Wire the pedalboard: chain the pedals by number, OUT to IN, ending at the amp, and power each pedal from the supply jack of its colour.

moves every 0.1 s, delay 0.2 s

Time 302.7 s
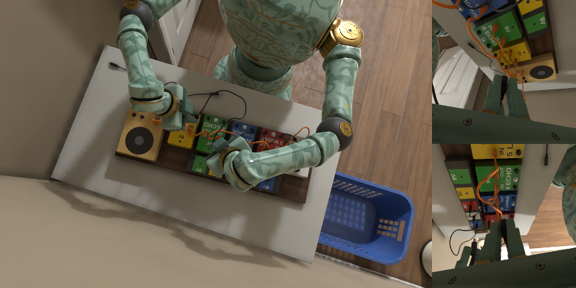C579 R483721305549587499503499600010e447699372 L493723286472586543417501444010e568700294

R511543483500498494500 L485541490502503501500e477529506
R509550491500499497500 L489548497503501501500e489536501
R507553496 L492550501503500502500
R506551498 L494548502502500502500
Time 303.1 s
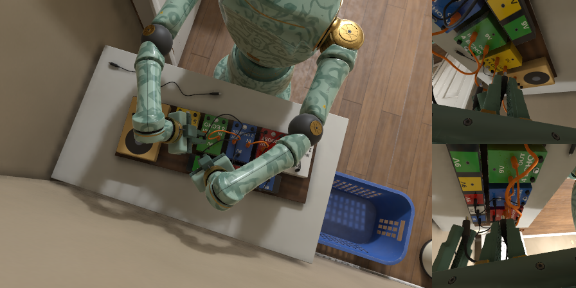C579 R487738296558582501498499600010e455713365 L486740281473584547414502449010e557712297

R505548499 L495545501502500502500
R503543499500500499500 L497540501
R502536500 L498535501
R501520500 L499520501
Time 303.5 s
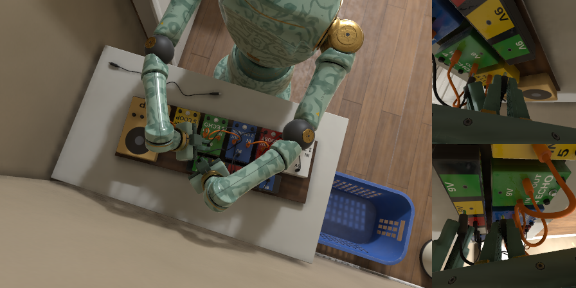C579 R489760295558581502498499600010e455727366 L484761282471582550414501449010e557725297

R500506501
L501499501500500500500
hold
hold
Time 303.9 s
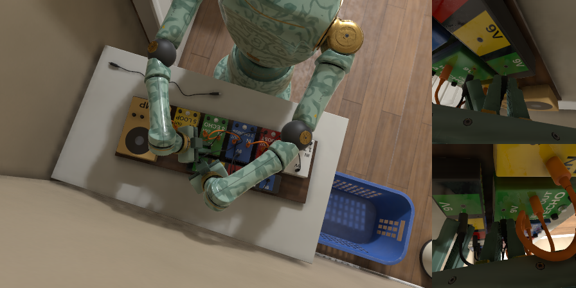C579 R490765296558581502498499600010e455730366 L484766282471582550414501449010e557728298

hold
hold
R500498501 L500498501
R500498501 L500497501
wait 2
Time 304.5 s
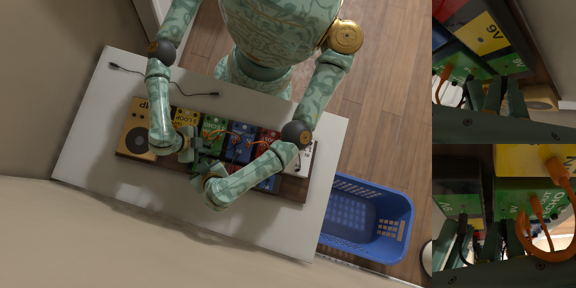C579 R489765296558581502498499600010e455730366 L483766282471581550414501449010e557727298

hold
R500500502 L501501500
R499501502 L502502499
R499503502 L502503498
R499504502 L502504498
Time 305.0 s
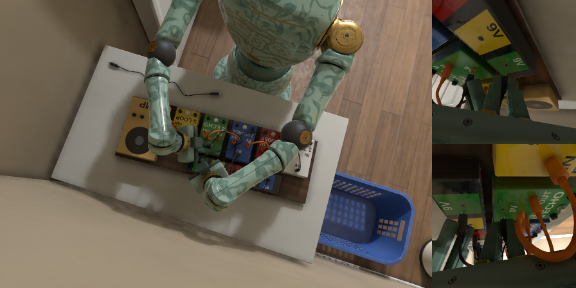C579 R489765296558581502498499600010e454731367 L484766282471581550414501449010e557728298

R500504502 L501505500
R500505501 L500505500
R500505501 L500504500
R500505501 L500505501
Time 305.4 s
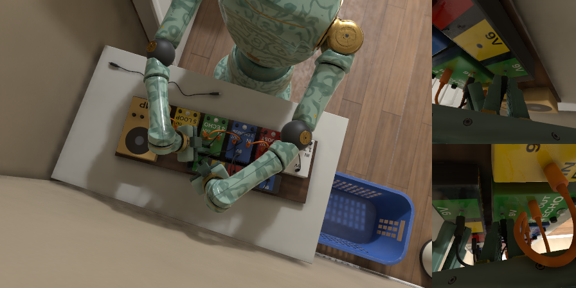C579 R489767296558581502498499600010e454732367 L484768281471581550414501449010e556729298

R500506501 L500507501
R500509500 L500508500
R500511500 L500509500
R501512501501500501500 L500511500
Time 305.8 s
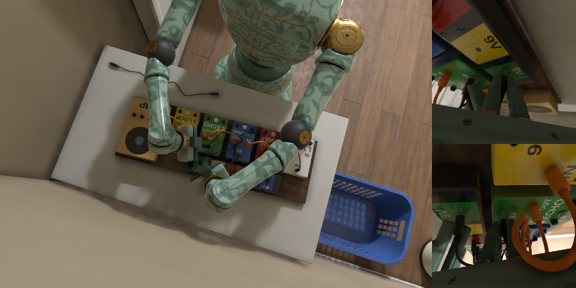C579 R489768296559581501498500600010e454733367 L484769281471581550414501449010e556729298

R501512501 L500513500
hold
hold
hold
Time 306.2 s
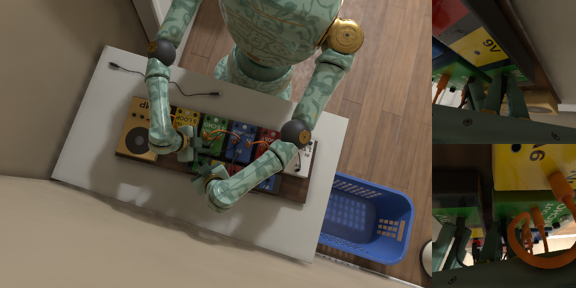C579 R489770296559581501499500600010e454734367 L484771281470581551414501449010e556730298

hold
hold
R501504501 L500504500
R501500502501500501518 L500500500499500499518
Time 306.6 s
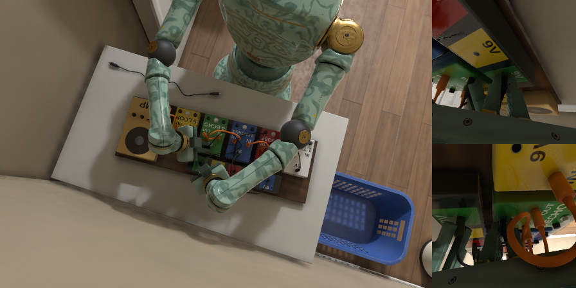C579 R489770296559581501499500600010e454734367 L484771281470581551414500449010e556730298

R501499502 L501499500
hold
R500498501 L500498501
R499495501 L501495500
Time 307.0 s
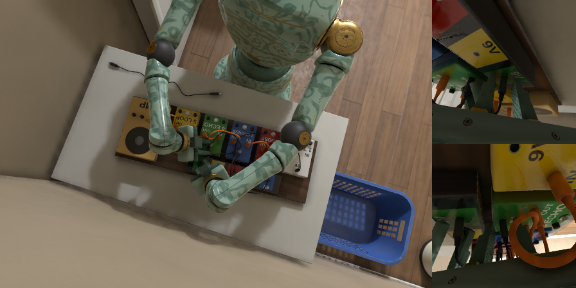C579 R489770297558581501499499600028e454734368 L484771281471581551414501449028e557730298

R494475500500500502500 L504475496499499499500
R489453500500500505500 L507452493497498498500
R489441502499500507500 L508440495496497497500
R491441503500500508500 L507440497495497496500
